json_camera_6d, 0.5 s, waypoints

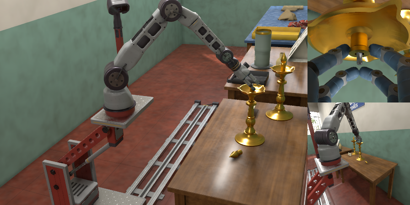R 547 -97 1974, 72 59 36, -14 -39 91, 25, tips 19 -19 147, 18 22 147, -18 7 142, -18 -7 142. Base. Camera 1844, -7 -91 -41
{"arm": {"position": [0.547, -0.097, 1.974], "rotation": [-0.681, 0.704, 0.201, -0.137, -0.393, 0.909], "gripper": 0.025, "thumb": [0.019, -0.019, 0.147], "index": [0.018, 0.022, 0.147], "middle": [-0.018, 0.007, 0.142], "ring": [-0.018, -0.007, 0.142]}, "base": [0.000, 0.000, 0.000]}

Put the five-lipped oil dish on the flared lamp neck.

{"arm": {"position": [0.534, -0.102, 1.970], "rotation": [-0.683, 0.702, 0.202, -0.136, -0.394, 0.909], "gripper": 0.048, "thumb": [0.018, -0.032, 0.146], "index": [0.018, 0.034, 0.146], "middle": [-0.018, 0.029, 0.146], "ring": [-0.018, -0.029, 0.146]}, "base": [0.000, 0.000, 0.000]}
